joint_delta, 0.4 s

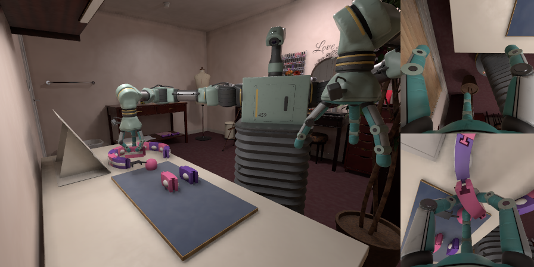R joints 76 91 -73 99 -131 118 -5, 335 -582 98, -6 -3 -100, -89 46 4, 30, tips 0 -22 145, 25 14 146, -18 8 144. L joints 111 27 -97 82 -111 117 -74, 546 144 232, 0 0 -100, 0 -100 0, 142, tips 0 82 147, 71 -41 147, -71 -41 147. Torso joints 256. Base. Camera 1026 7 356, -91 -35 -22, -35 94 -2

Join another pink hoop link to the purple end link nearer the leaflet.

R497495499501493503519485t500505498i485489493m506503499 B500500500
